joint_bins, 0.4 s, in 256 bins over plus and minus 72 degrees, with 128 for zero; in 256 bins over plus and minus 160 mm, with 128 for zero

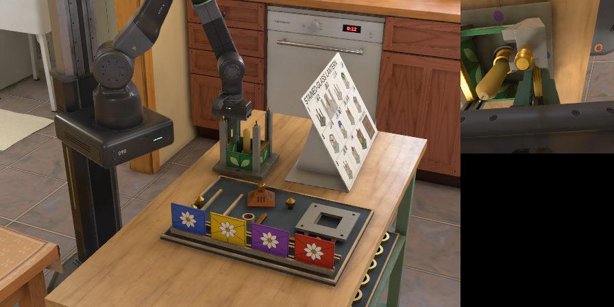R joints -52 43 116 0 21 117, 318 230 80, 0 0 -100, -91 -42 0, 11. Torso joints 487. Base. Camera 1669 -991 958, -66 59 -46, 67 74 -1

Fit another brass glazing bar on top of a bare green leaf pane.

128 127 128 128 129 128 56 128 128 128 128
